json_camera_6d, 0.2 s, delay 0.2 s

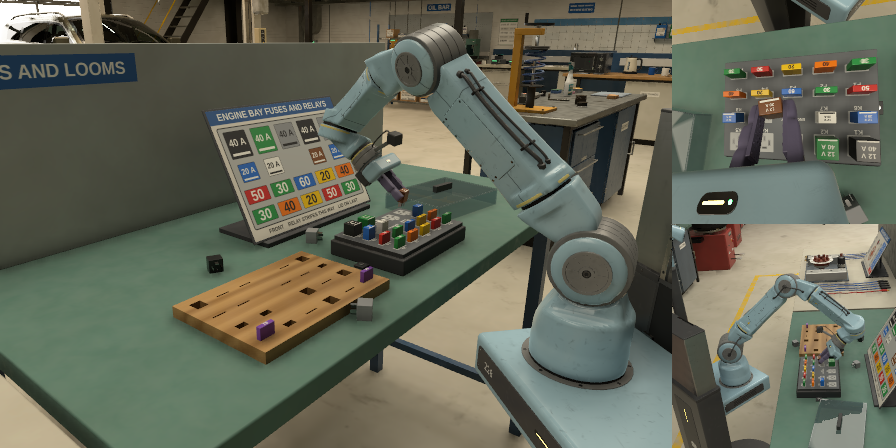R 132 -64 1142, 64 76 -13, -51 29 -81, 22. Base. Camera 429, 0 -95 -33
{"arm": {"position": [0.132, -0.064, 1.142], "rotation": [0.577, -0.585, -0.570, -0.508, 0.289, -0.811], "gripper": 0.022}, "base": [0.000, 0.000, 0.000]}

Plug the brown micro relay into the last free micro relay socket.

{"arm": {"position": [0.145, -0.038, 1.188], "rotation": [0.426, -0.686, -0.590, -0.625, 0.248, -0.740], "gripper": 0.012}, "base": [0.000, 0.000, 0.000]}
